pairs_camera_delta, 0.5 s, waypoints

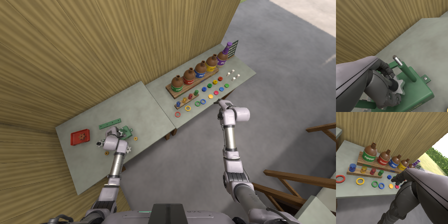R 351 -12 793, 0 36 93, 0 -93 36, 96, tips 15 -12 123, 26 105 124, 5 106 125, -16 106 122, -40 102 103. L -384 168 871, 0 36 93, 57 76 -30, 44, tips 14 -16 124, 23 -74 125, 5 -77 126, -13 -69 121, -33 -70 109. Base. Camera 954, 0 -36 -93

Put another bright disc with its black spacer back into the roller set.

R: position x=+0 y=+0 z=+0 | L: position x=-32 y=-12 z=-65 rotation rx=+0.4 ry=+0.2 rz=+0.8 grip=+24 thumb thumb_x=+1 thumb_y=+10 thumb_z=+0 index index_x=+1 index_y=-14 index_z=+0 middle middle_x=+0 middle_y=-12 middle_z=-1 ring ring_x=-2 ring_y=-21 ring_z=+0 little little_x=-4 little_y=-19 little_z=+0 | base forward=+0 left=+0 turn_left=+0.0
